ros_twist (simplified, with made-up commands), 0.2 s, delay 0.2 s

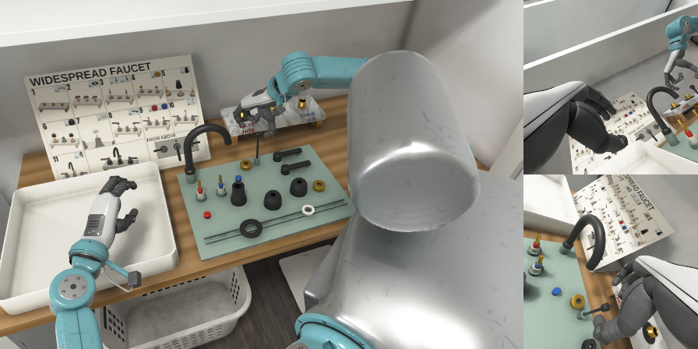R 527 -253 139, 0 -2 -100, 100 6 0, 39, tips 15 9 115, 15 84 116, 6 43 74. L 588 109 148, 35 -78 -52, -37 39 -84, 40, tips 15 -19 124, 21 -75 125, 4 -74 125. Base. Camera 81 375 709, 40 -60 -69, -82 -57 2

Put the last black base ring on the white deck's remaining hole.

right_twist: {linear: {x: -0.143, y: 0.189, z: -0.047}, angular: {x: 0.00, y: 0.00, z: 0.00}}
right_gripper: {position: 0.039}
right_thumb: {thumb_x: 0.000, thumb_y: 0.000, thumb_z: 0.000}
right_index: {index_x: 0.000, index_y: 0.000, index_z: 0.000}
right_middle: {middle_x: 0.000, middle_y: 0.000, middle_z: 0.000}
left_twist: {linear: {x: 0.000, y: 0.000, z: 0.000}, angular: {x: 0.00, y: 0.00, z: 0.00}}
left_gripper: {position: 0.040}
left_thumb: {thumb_x: 0.000, thumb_y: 0.000, thumb_z: 0.000}
left_index: {index_x: 0.000, index_y: 0.000, index_z: 0.000}
left_middle: {middle_x: 0.000, middle_y: 0.000, middle_z: 0.000}
cmd_vel: {linear: {x: 0.000, y: 0.000}, angular: {z: 0.00}}
